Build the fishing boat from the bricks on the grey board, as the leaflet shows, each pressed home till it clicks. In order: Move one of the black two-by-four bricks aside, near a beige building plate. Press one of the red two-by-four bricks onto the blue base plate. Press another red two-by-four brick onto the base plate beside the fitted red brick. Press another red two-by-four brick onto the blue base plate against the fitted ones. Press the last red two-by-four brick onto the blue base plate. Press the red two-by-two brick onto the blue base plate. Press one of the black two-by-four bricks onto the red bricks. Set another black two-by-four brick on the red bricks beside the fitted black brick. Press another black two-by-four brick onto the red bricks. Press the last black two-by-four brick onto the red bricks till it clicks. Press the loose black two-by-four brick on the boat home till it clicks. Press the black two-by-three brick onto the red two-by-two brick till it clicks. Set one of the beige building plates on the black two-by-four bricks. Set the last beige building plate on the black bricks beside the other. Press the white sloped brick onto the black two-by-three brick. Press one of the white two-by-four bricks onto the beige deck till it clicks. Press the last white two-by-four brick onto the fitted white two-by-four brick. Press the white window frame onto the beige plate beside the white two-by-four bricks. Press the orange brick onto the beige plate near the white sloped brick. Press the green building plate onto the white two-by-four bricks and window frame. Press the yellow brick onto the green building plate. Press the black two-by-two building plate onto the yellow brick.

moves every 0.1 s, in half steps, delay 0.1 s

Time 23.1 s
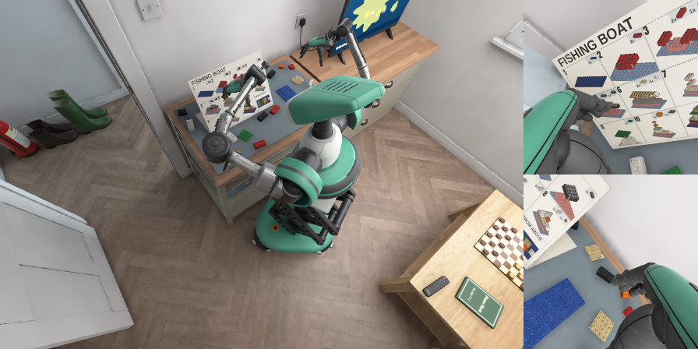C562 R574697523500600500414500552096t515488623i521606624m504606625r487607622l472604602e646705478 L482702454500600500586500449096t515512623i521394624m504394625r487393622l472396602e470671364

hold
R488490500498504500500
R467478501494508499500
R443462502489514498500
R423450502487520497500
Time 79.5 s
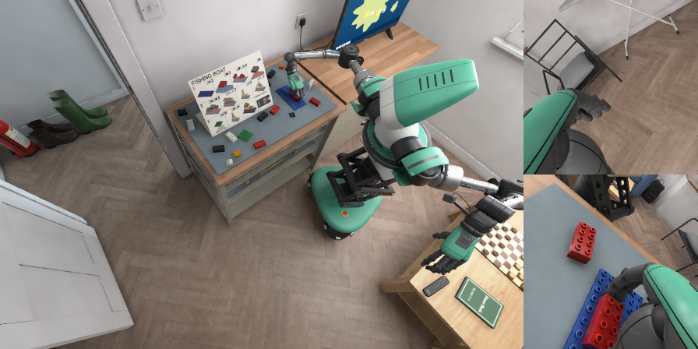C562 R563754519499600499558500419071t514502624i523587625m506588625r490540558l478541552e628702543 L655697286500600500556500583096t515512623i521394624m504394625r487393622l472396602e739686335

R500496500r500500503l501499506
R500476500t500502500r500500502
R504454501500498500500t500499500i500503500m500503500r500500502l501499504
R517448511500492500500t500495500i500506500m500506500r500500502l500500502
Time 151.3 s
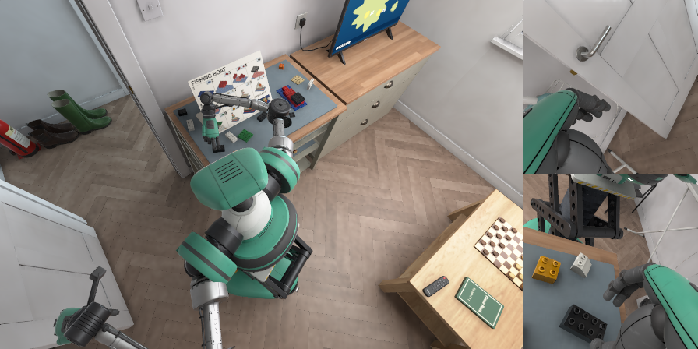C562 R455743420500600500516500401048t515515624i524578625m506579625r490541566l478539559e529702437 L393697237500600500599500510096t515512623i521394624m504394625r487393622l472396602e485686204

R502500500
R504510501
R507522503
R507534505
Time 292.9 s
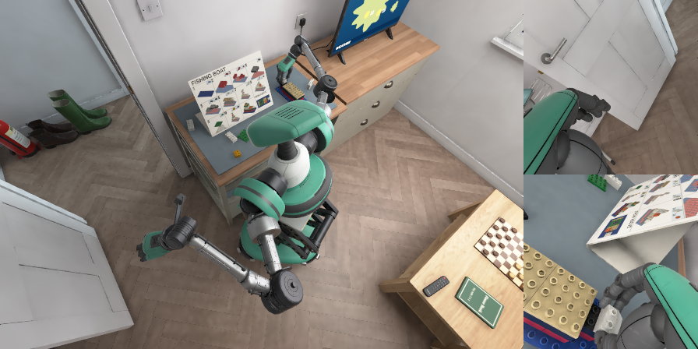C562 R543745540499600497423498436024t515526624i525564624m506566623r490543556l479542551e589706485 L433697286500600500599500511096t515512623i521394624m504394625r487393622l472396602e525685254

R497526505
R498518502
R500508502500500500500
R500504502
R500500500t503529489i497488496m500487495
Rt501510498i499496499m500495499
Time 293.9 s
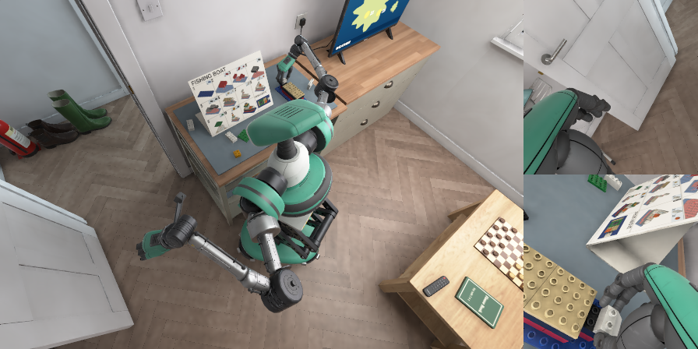C562 R543745540499600497423498436030t514523624i526567625m505568624r490543556l479542551e591705484 L433697287500600500599500511096t515512623i521394624m504394625r487393622l472396602e525685254

Rt500497500i500504500m500504500
Rt500496500
R500496500m500502500r500499502l500499502
R502476500t501499500i499501500m500500501
R503452493t501498500i499505500m501503501r500498506l500498505
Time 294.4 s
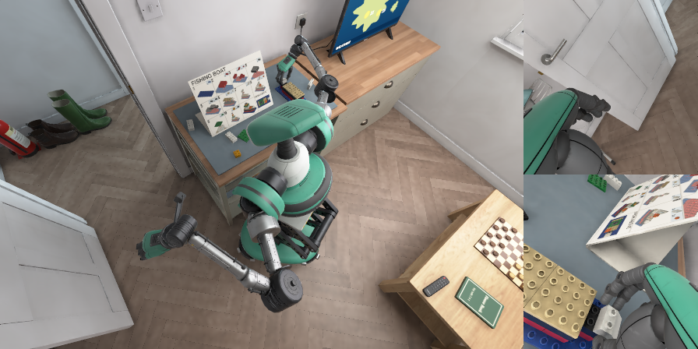C562 R543743540499600497423498436037t514519624i525570625m506572624r490542558l478541553e591705484 L433697287500600500599500511096t515512623i521394624m504394625r487393622l472396602e525685254

R505430474500498500500t501496500i499508501m501506501r500499504l500499503
R508422451
R506440421502498500500i499503500m500504500r500500502l500500502
R495468397e593450446
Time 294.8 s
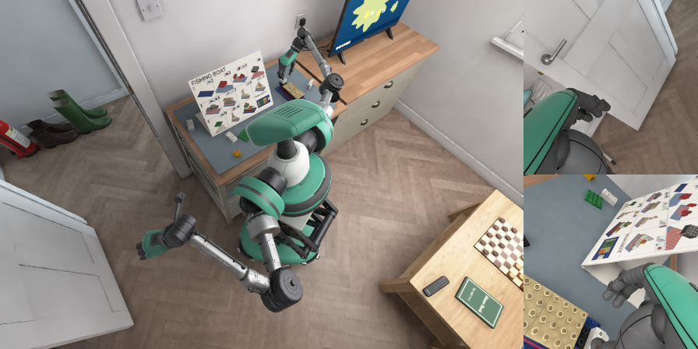C562 R545728527500600499424500435047t515516624i524578625m506578625r490541563l478540557e601698480 L433697287500600500599500511096t515512623i521394624m504394625r487393622l472396602e525685254

R467488388498498500500r500500502e568460453
R437498395r500500502l501500502
R418504401498496500500
R413504404r500500502
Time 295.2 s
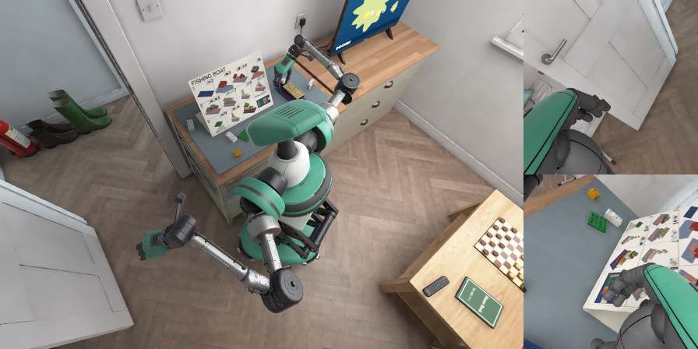C562 R534727507500600499425500434048t515515624i524578625m506578625r490541565l479539559e611692473 L433697287500600500599500511096t515512623i521394624m504394625r487393622l472396602e525685254

R411502406498498502500
R410500408498498502500
R410502408
R410506408498498502500
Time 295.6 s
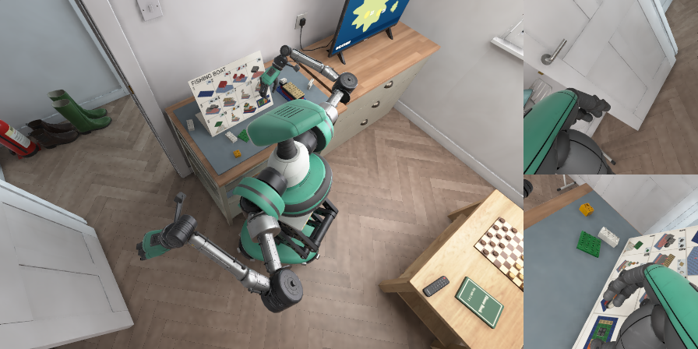C562 R515728487500600499426500433048t515515624i524578625m506578625r490541566l479540559e606695476 L433697287500600500599500511096t515512623i521394624m504394625r487393622l472396602e525685254

R410510408500496502500
R408512409
R410514408500498500500
R410518408
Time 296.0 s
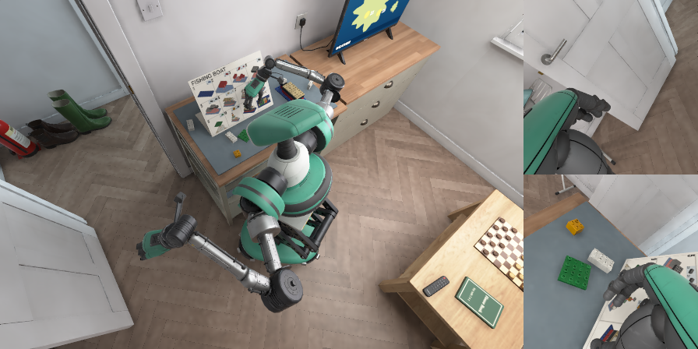C562 R496730468501600500428500431048t515515624i524578625m506578625r490541566l479540559e592704484 L433697287500600500599500511096t515512623i521394624m504394625r487393622l472396602e525685254

R412526410498498502500
R415532414500496502500e405538516
R420536419e408532509
R430536427500498502500e416528501
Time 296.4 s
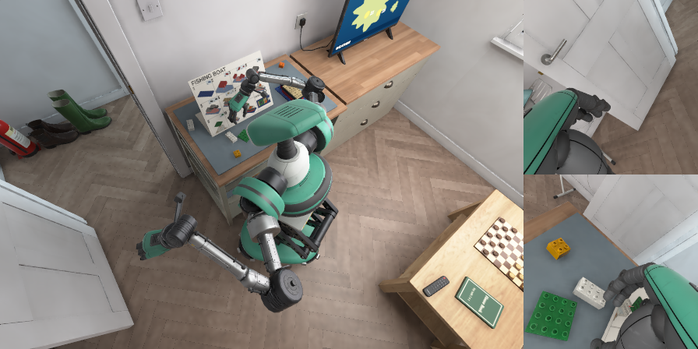C562 R478736449501600500429500430048t515515624i524578625m506578625r490541566l479540559e571713488 L433697287500600500599500511096t515512623i521394624m504394625r487393622l472396602e525685254

R450538447
R469536470
R487524488
hold
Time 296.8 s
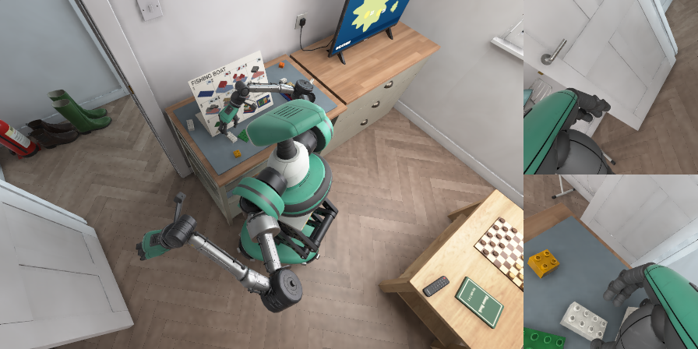C562 R471743441500600500429500429048t515515624i524578625m506578625r490541566l479540559e562717487 L433697287500600500599500511096t515512623i521394624m504394625r487393622l472396602e525686254

hold
R500500500
R500502500
R504512497
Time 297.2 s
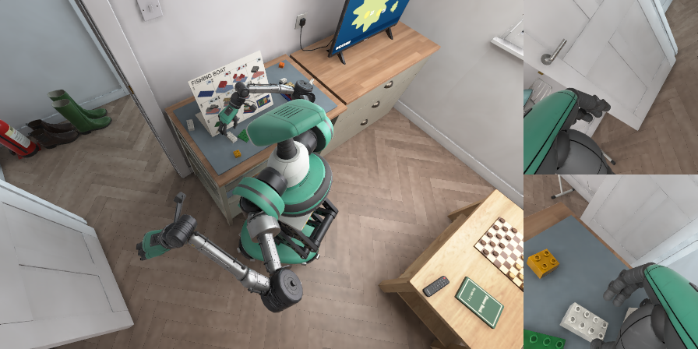C562 R471744441500600500429499429048t515515624i524578625m506578625r490541566l479540559e562717487 L433697287500600500599500511096t515512623i521394624m504394625r487393622l472396602e525686254

R507522494
R507530494
R507536494
R505536497
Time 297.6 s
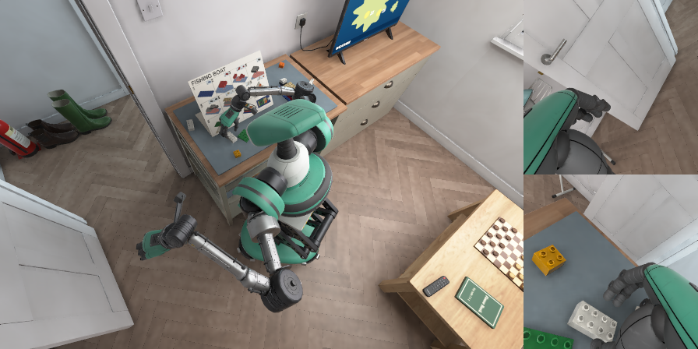C562 R472750440500600500429499429048t515515624i524578625m506578625r490541566l479540559e565719486 L433697287500600500599500511096t515512623i521394624m504394625r487393622l472396602e525686254

R502532500
R500522500
R500512500
R500504500
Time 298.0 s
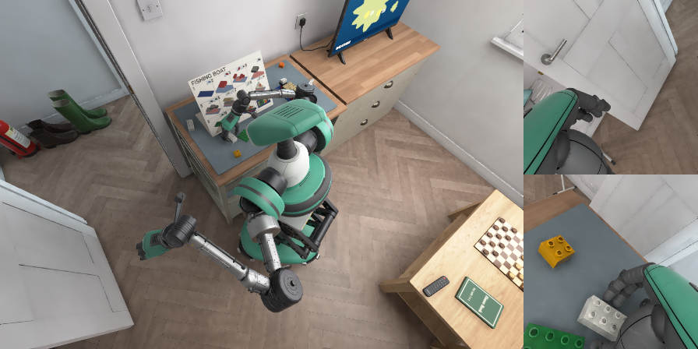C562 R472755439500600499429499429048t515515624i524578625m506578625r490541566l479540559e566720486 L433697287500600500599500511096t515512623i521394624m504394625r487393622l472396602e525686254

hold
R500500500t500503500i500498500m500497500
Rt500508500i500492500m500492500
Rt500512500i500488500m500488500
Rt500511500i500488500m500488500
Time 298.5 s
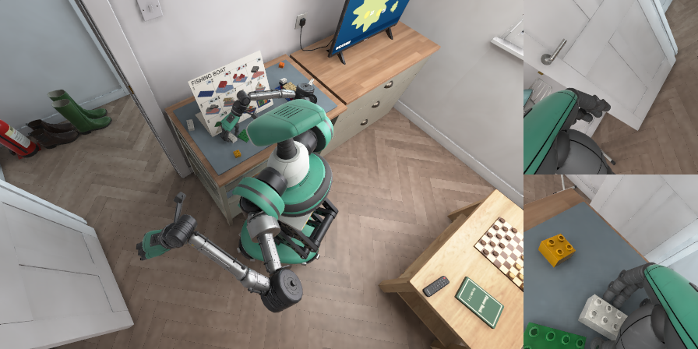C562 R472755439500600499429499429038t515520624i524573625m506573625r490541566l479540559e566720486 L433697287500600500599500511096t515512623i521394624m504394625r487393622l472396602e525686254

Rt500510500i500490500m500490500
Rt500501499i500500499m500500499
Rt501507498i499499499m500498498r500500498l500500499
Rt501512496i499497498m500496497r500500497l500500497
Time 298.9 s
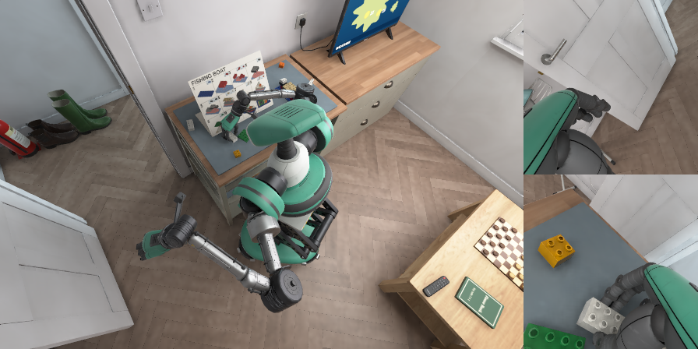C562 R472755439500600500429499429029t515524624i524568625m506568625r490541566l479540559e566720486 L433697287500600500599500511096t515512623i521394624m504394625r487393622l472396602e525686254

R500498500t501512497i499495499
R500492500t501512497i499493498m499493498r499500497l501500498
R500482500r499500497l501501498
R500464500l501501498
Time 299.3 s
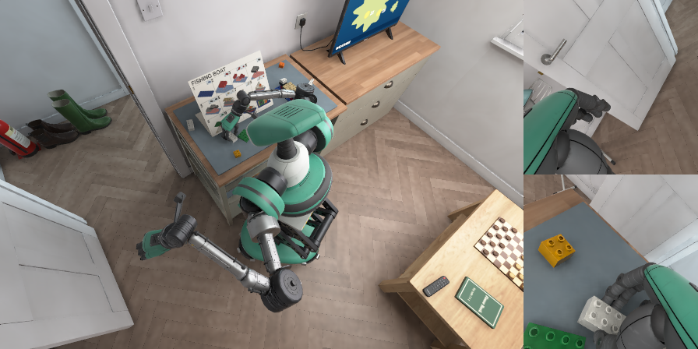C562 R472753440500600500429499429027t515525624i524567625m506567625r490541562l479540556e565720486 L433697287500600500599500511096t515512623i521394624m504394625r487393622l472396602e525686254

R500454500r500500497l500500498
R500468498m500494498l500500498
R500488498
Rt500512497r500501497l500501498
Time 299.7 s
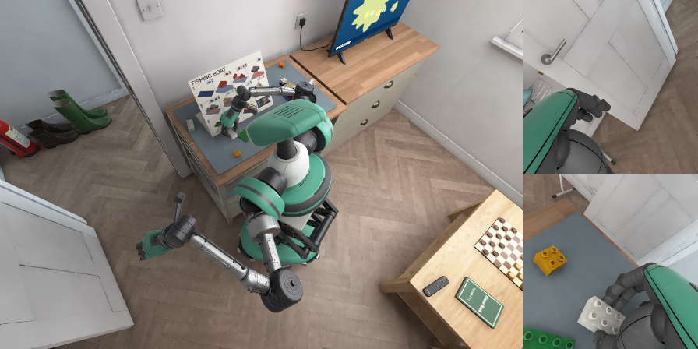C562 R472747439500600500429499429027t515525624i524567625m506567625r490540559l479540553e564718487 L433697287500600500599500511096t515512623i521394624m504394625r487393622l472396602e525686254

hold
R502496502
R510480508500506500500
R523462520500516500500r500501499l500501499
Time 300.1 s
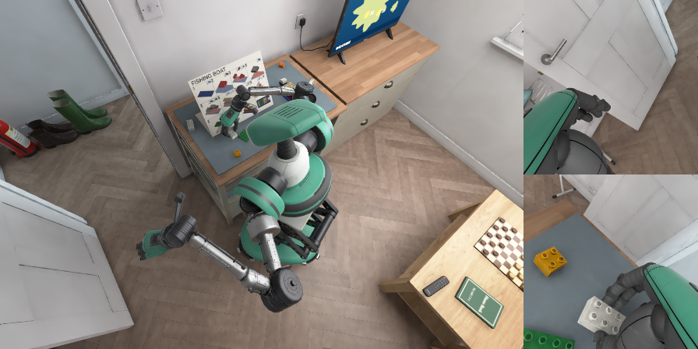C562 R473746440500600500429499430027t515525624i523567625m506567625r490541557l478541552e565718487 L433697287500600500599500511096t515512623i521394624m504394625r487393622l472396602e525686254

R547452541500528500500
R570452561500538500500
R588462578500546500500
R598472586500550500500
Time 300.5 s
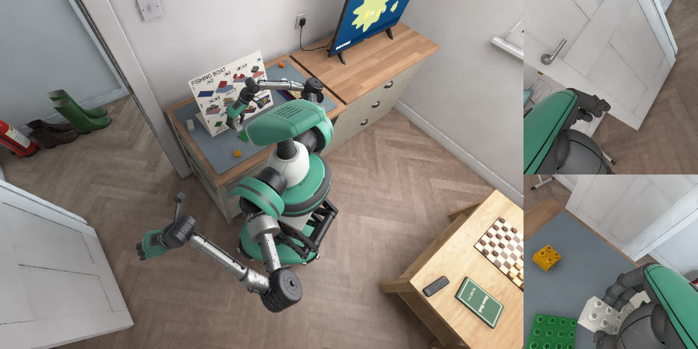C562 R484737450499600500415499448027t515525624i523567625m506567625r490542556l478542551e586708486 L433697287500600500599500511096t515512623i521394624m504394625r487393622l472396602e525686254

R602482589500552500500
R603490591500552498500e635414415
R603494591500552498500
R603496591500554500500
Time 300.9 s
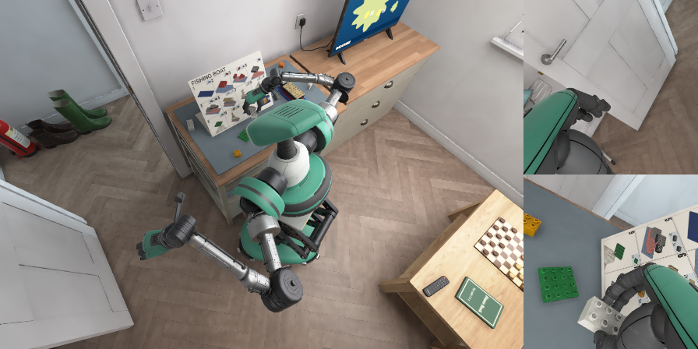C562 R505734469499600500401499484027t515525624i523567625m506567625r490542556l478542551e616689468 L433697287500600500599500511096t515512623i521394624m504394625r487393622l472396602e525685254

R605498591502552498500
R605498591502552498500
R605498591502552498500
R605498591500552498500
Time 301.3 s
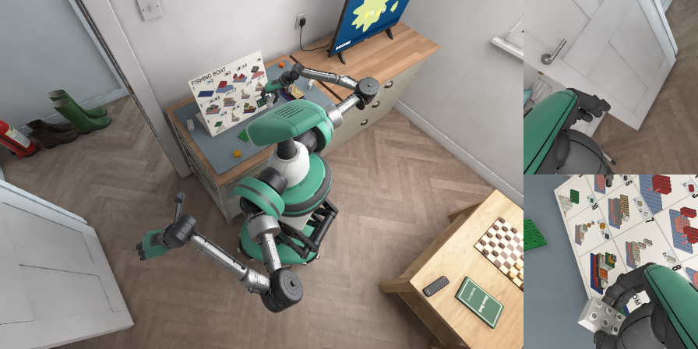C562 R527734489499600500403499524027t515525624i523567625m506567625r490542556l478542551e628680448 L433697287500600500599500511096t515512623i521394624m504394625r487393622l472396602e525685254

R603498591500552500500
R600500589502552500500
R597502584502550498500
R587504574500544498500
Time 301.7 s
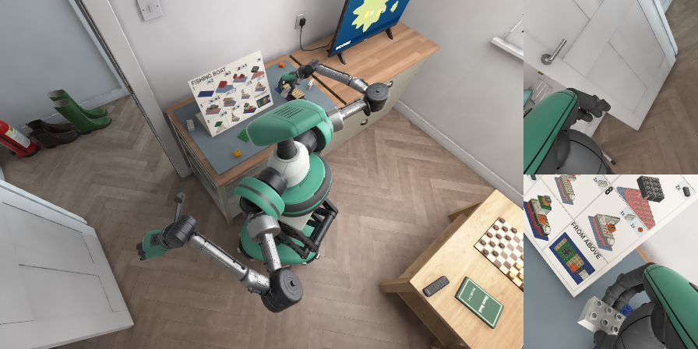C562 R549734508499600500419499559027t515525624i523567625m506567625r490542556l478542551e631676438 L433697287500600500599500511096t515512623i521394624m504394625r487393622l472396602e525685254

R562514554502534498500
R538524533502526498500
R516516517502514500500
hold
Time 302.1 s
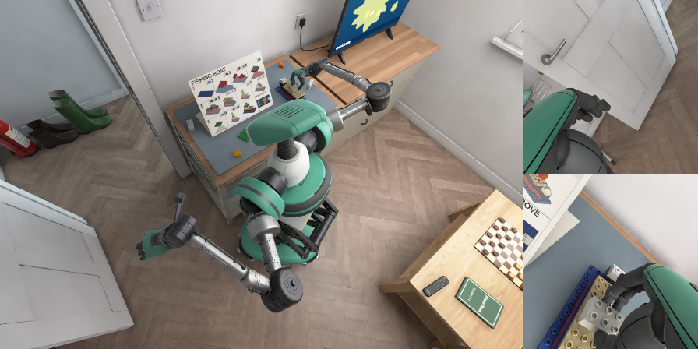C562 R561737519500600500435500576027t515525624i523567625m506567625r490542556l478542551e630673437 L433697287500600500599500511096t515512623i521394624m504394625r487393622l472396602e525685254

hold
hold
hold
R495504495508500498500t501516496i499492498m500492497r500501500e502500491
R490510490516500499500t502528491i499486497m500486495r500501501l501499501
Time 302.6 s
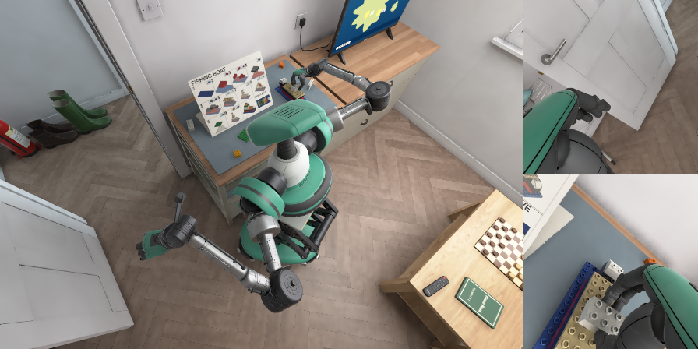C562 R560737519500600501436499577027t515525624i523567625m506567625r490542556l478542551e631673437 L433697287500600500599500511096t515512623i521394624m504394625r487393622l472396602e525686254

R492516491513500501500t503537485i498481494m499482492
R497520495504500501500t504537485m499482492r499500500
R500520498t505538484i497481493m499481491
R500514500l500501499
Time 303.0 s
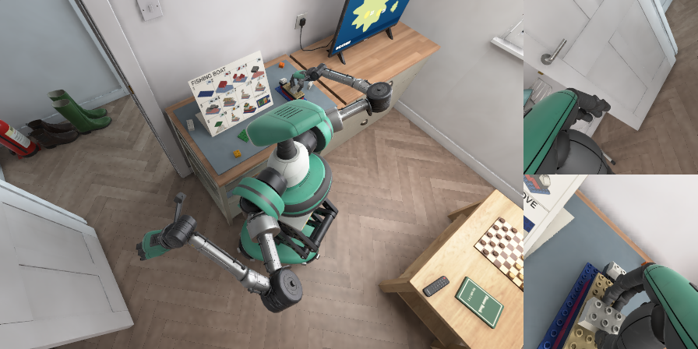C562 R559741518499600508436493576025t514526624i524566625m506567625r490543557l479541552e630672436 L433697287500600500599500511096t515512623i521394624m504394625r487393622l472396602e525686254

R500508502
hold
hold
hold
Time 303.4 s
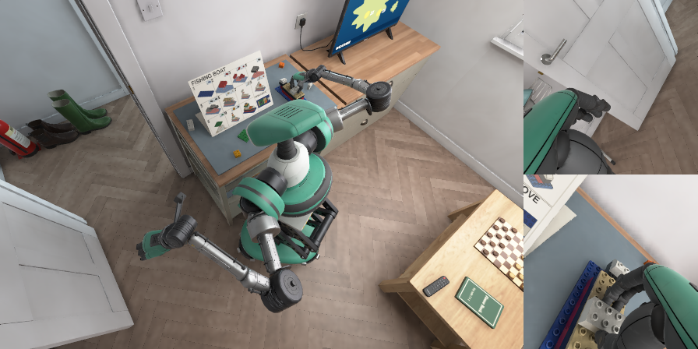C562 R559742518499600508436493576025t514526624i524566625m506567625r489543556l478542551e630672436 L433697287500600500599500511096t515512623i521394624m504394625r487393622l472396602e525686254

R501504504
R501504506
R500504508
R500504510
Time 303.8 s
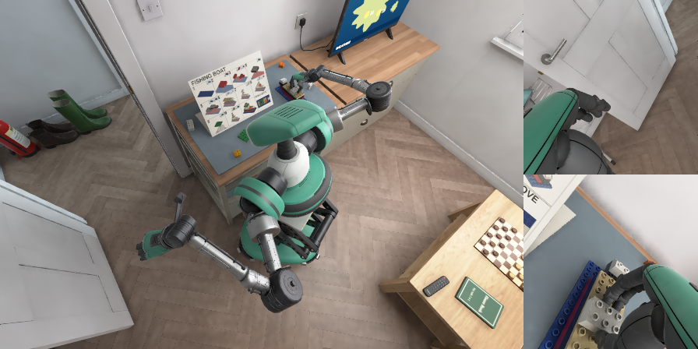C562 R559742519499600508436493576025t514526624i524566625m506567625r489543556l478542551e630673437 L433697287500600500599500511096t515512623i521394624m504394625r487393622l472396602e525686254

R502504508494500499500
R501506506490500500500
R499508506488500500500
R499512506487500499500
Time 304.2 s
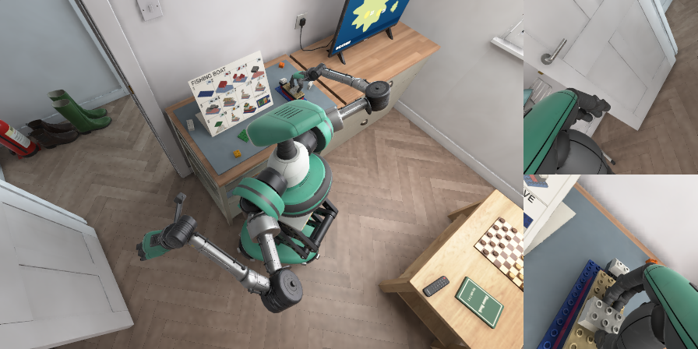C562 R559742519499600503436497577025t515526624i524566625m506566625r489543556l478542551e630674439 L433697287500600500599500511096t515512623i521394624m504394625r487393622l472396602e525686254

R499518504
R500524502
R500532502
R500536502
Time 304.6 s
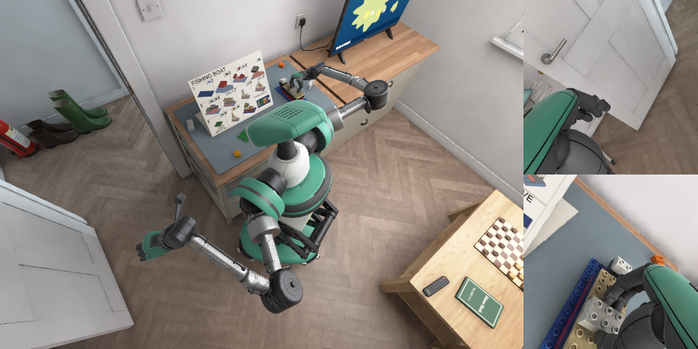C562 R559743520500600500436500577025t515525624i524565625m506565624r489543556l478542551e629674441 L433697286500600500599500511096t515512623i521394624m504394625r487393622l472396602e525686254

hold
hold
hold
R503536504495498503500
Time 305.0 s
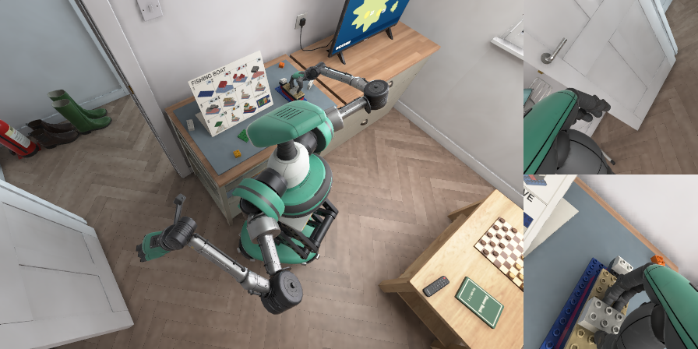C562 R559743520500600499436500577025t515525624i523565625m506565624r489543556l478542551e629674441 L433698286500600500599500511096t515512623i521394624m504394625r487393622l472396602e525686254

R503536504493498506500
R503536504493500506500
R503538504493500504500
hold
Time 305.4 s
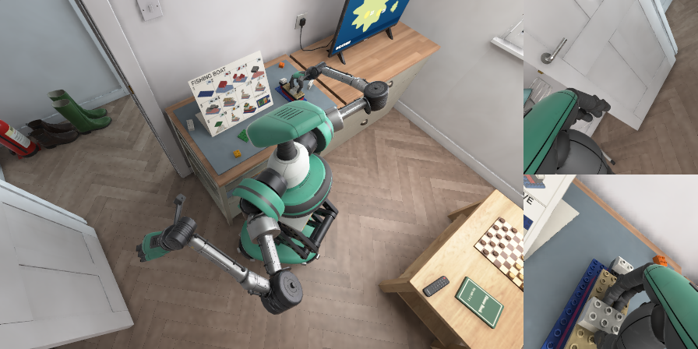C562 R559743520496600496436501577025t515525624i523565625m506565623r489543556l478542551e630676442 L433698286500600500599500511096t515512623i521394624m504394625r487393622l472396602e525686254

hold
R500538502501500496500
R500538500504500491500
R500538500505500493500
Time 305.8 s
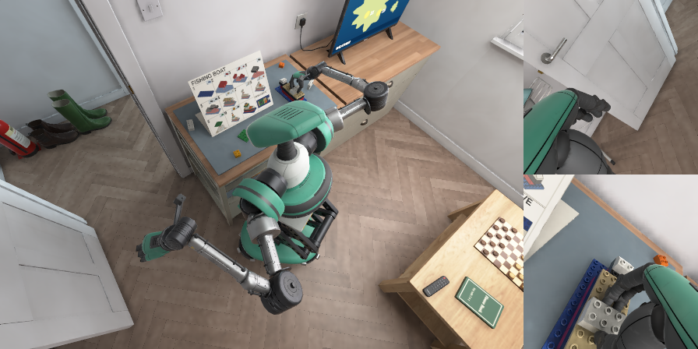C562 R559743520498600498436501577025t515525624i523565625m506565623r489543556l478542551e629675442 L433698286500600500599500511096t515512623i521394624m504394625r487393622l472396602e525686254

R500538502
hold
hold
R502524502
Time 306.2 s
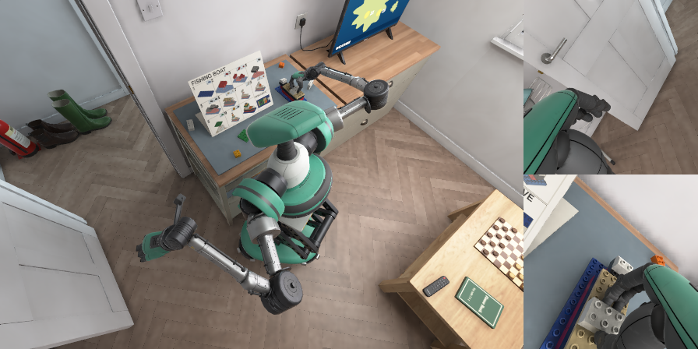C562 R559743520500600500436500577025t515525624i523565625m506565624r489543556l478542551e629674441 L433698286500600500599500511096t515512623i521394624m504394625r487393622l472396602e525686254

R502510502500500500500
R500504502
R500500500t503530490i498486496m499487496
Rt501511498i499495499m500495499
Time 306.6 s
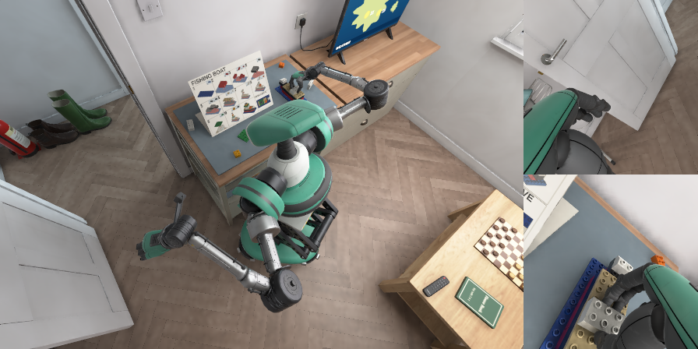C562 R559743520500600499436501577026t515525624i523565625m506566624r489543556l478542551e629674440 L433697287500600500599500511096t515512623i521394624m504394625r487393622l472396602e525686255

R500500502t500499500i500500499m500500499
Rt500499500i500501500m500501500
Rt500499500i500502500m500502500
Rt500499500i500502500m500502500
Rt500497499i500503500m500503499
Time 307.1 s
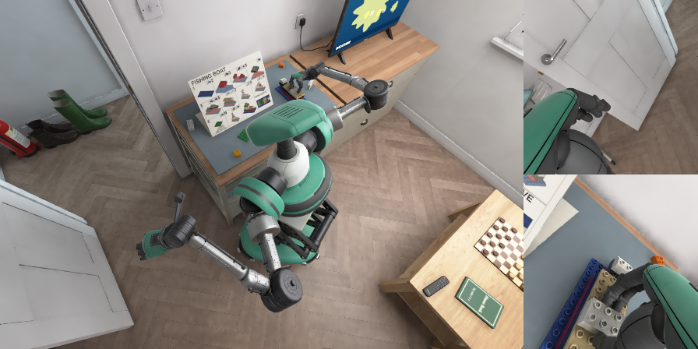C562 R559743520500600500436500577031t515522624i523568625m506568624r489543556l478542551e629674440 L433697287500600500599500511096t515512623i521394624m504394625r487393622l472396602e525686254

Rt500497499i500502500
R500498500m500501500r500500502l500499501
R500490500t500500501i500501500m500501501l500498504
R500478500t500501501i500502501m500501502r500498506l501497504
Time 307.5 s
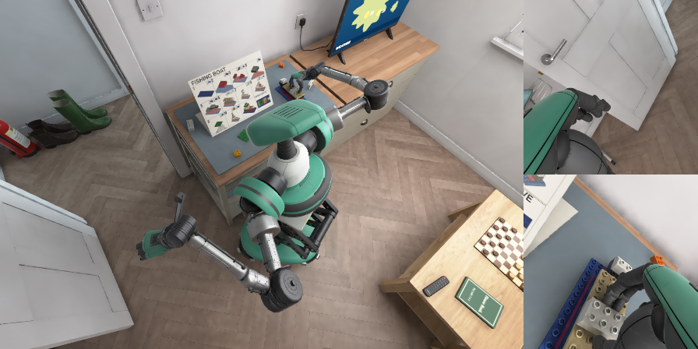C562 R559742520500600500436500577036t515519624i523570625m506570624r490542558l478541552e630674440 L433697287500600500599500511096t515512623i521394624m504394625r487393622l472396602e525686254

R500468500m500502501r500500504l501499505
R500466498t500502500r500498506
R500476498l500500503
R500492500500500500500
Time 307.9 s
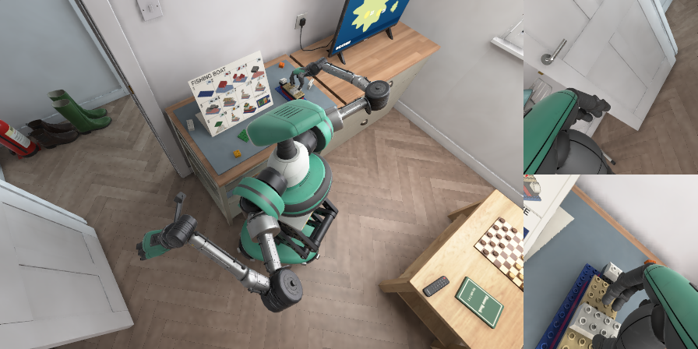C562 R559736520500600500436500577036t515521624i523572626m506572625r490540565l478540557e630674439 L433697287500600500599500511096t515512623i521394624m504394625r487393622l472396602e525686254

Rr500500501l500500502
Rl501500501
Rl501500501
hold
R507500503t500505500i500494499m500496500
R518500508
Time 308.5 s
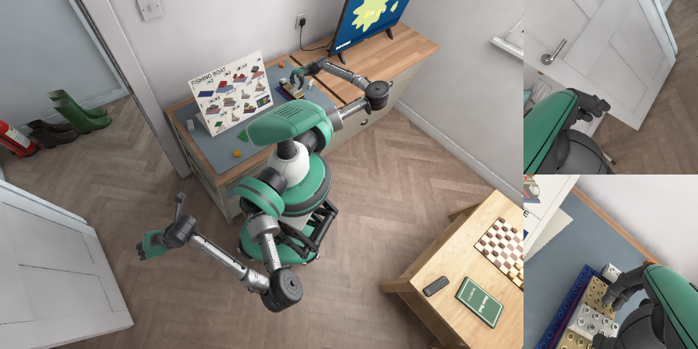C562 R559736520500600500436500577036t515521624i523572626m506572625r490540566l479539559e630674439 L433697287500600500599500511096t515512623i521394624m504394625r487393622l472396602e525686254

R520500510t500505500i500494500m500496500
R511500506t500504500i500496500m500496500
Rt500504500i500496500m500496500
Rt500504500i500495500m500496500
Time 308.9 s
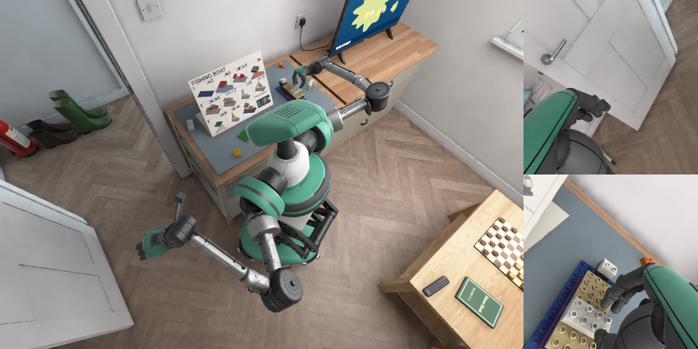C562 R562736521500600500436500577023t515528624i523564625m506566625r490540566l479539559e631675438 L433697287500600500599500511096t515512623i521394624m504394625r487393622l472396602e525686254

Rt500504500i500496500m500496500
Rt500504500i500495500m500496500
Rt500504500i500496500m500496500
Rt500504500m500495500
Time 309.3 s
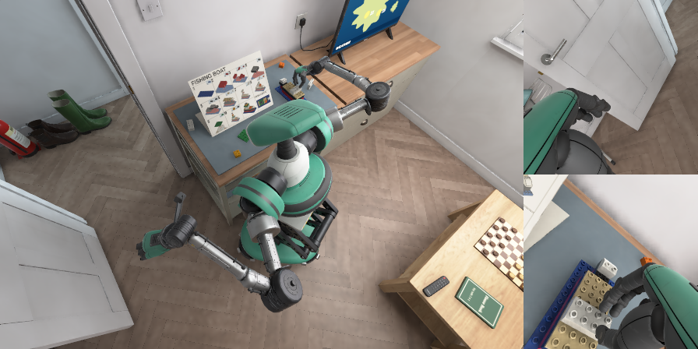C562 R562736521500600500436500577011t515533624i524558625m506561625r490540566l479539559e631675438 L433697287500600500599500511096t515512623i521394624m504394625r487393622l472396602e525686254

Ri501500500m500498500
Rt501507498i500496499m500497499l500500499
Rt500502500i500499500m500498500l500500501
Rt500505498i499498499m500498499l501500500
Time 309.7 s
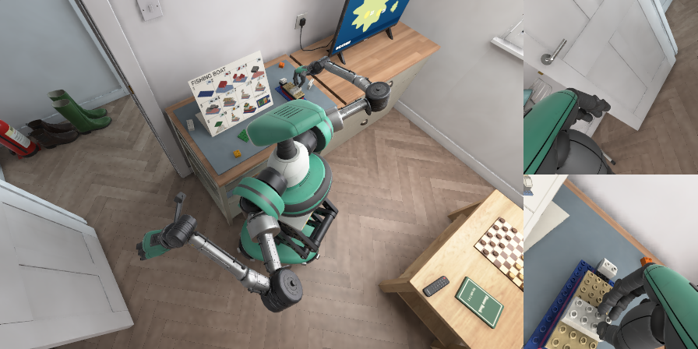C562 R562736521500600500436500577003t516538624i524555625m506557625r490540566l479539559e631675438 L433697287500600500599500511096t515512623i521394624m504394625r487393622l472396602e525686254

R500502500t501510496i499495498m500495498r500500497l501500498
R500506500t500498501i500501501m500500501r500500501l501500500
R500510500t499495502r500500501l500500501
R500514500
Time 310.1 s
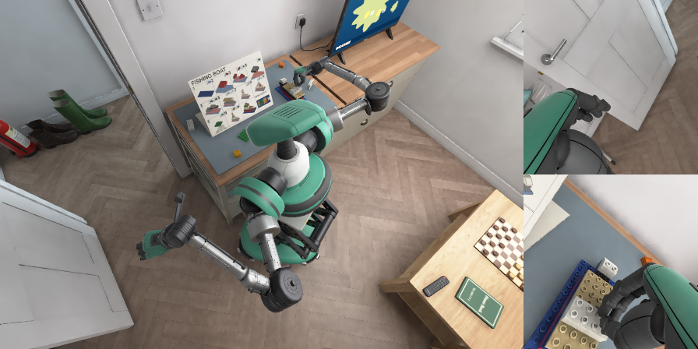C562 R562737521500600500436500577001t515539624i524555626m506556625r490540566l479539559e630675438 L433697287500600500599500511096t515512623i521394624m504394625r487393622l472396602e525686254

R500516500i500501500
R500518500
R502522500
R502526498
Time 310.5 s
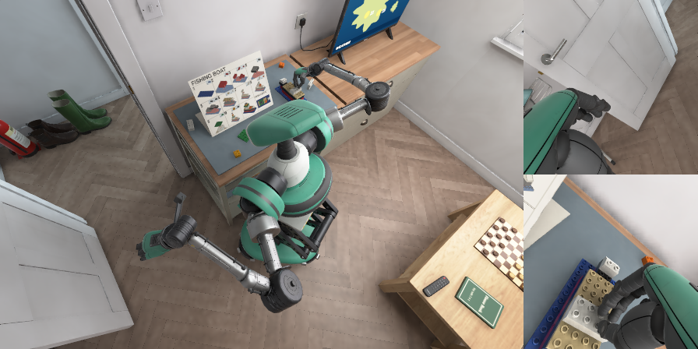C562 R562738522499600501436499577003t515537624i523555625m506555625r490540566l479539560e630675439 L433697286500600500599500511096t515512623i521394624m504394625r487393622l472396602e525686254

R502526498m501502501
hold
Ri501502500
Rm500503501
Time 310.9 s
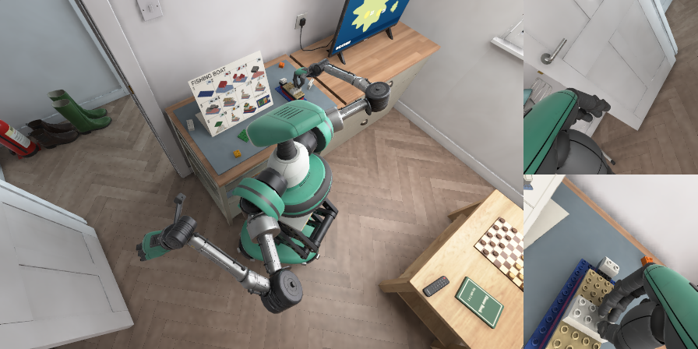C562 R562739522499600502436498577004t515537624i523556624m507555625r490540566l479539560e630675439 L433698286500600500599500511096t515512623i521394624m504394625r487393622l472396602e525686254

Ri501502501
R502526498t501500500
R502532498t501503499i500502500m500500501
R502536498t501507498i500499500m500498499r500500498l500500498
Rt501510497i499498500m500497499r500500497l501500497
R502524498t502513496i499497500m500496499
